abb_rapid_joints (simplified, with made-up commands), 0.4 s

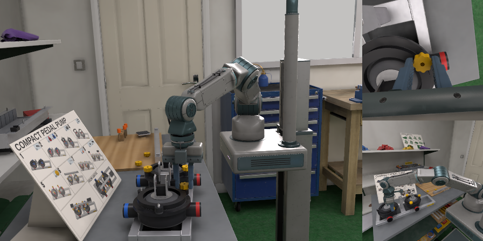R joints -77 61 -39 54 35 75 148, 385 597 975, 0 1 -100, -98 22 0, 28. Torso joints 545. Base. Camera 434 1627 1399, -5 -97 -22, -100 6 -4
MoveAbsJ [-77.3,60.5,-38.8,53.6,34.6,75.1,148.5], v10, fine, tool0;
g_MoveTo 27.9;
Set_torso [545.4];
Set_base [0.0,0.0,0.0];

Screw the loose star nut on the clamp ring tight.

MoveAbsJ [-78.6,61.1,-41.7,54.1,36.6,75.6,165.7], v30, fine, tool0;
g_MoveTo 0.0;
Set_base [0.1,0.0,0.0];
